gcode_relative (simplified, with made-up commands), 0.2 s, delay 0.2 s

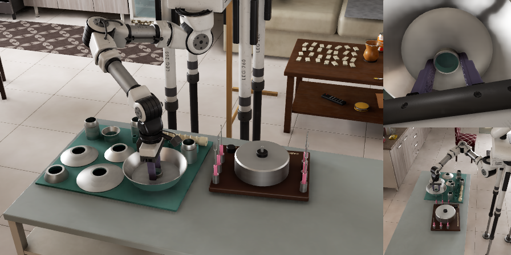R 716 17 53, 0 1 -100, 99 12 0, 43. Base. Camera 1915 576 1024, -80 -29 -53, -32 95 -4

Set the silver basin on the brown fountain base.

G91 G1 X-8.7 Y18.5 Z42.6 A0.0 B0.0 C0.0 S32.9
